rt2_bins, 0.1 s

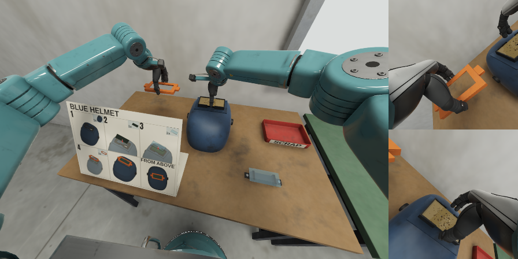R 676 -14 186, 2 0 -100, 100 -9 2, 69, tips 15 5 125, 24 89 126, 6 89 126. L 667 214 236, 2 0 -100, -100 9 -2, 67, tips 15 -4 124, 21 -86 125, 4 -86 126. Base. Camera 164 10 535, 66 8 -75, 12 -99 0

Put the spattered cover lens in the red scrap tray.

0 128 128 124 128 128 128 71 128 128 128 128 128 128 128 128 128 128 128 128 128 128 128 119 128 128 128 128 128 128 128 128 128 128 128 128
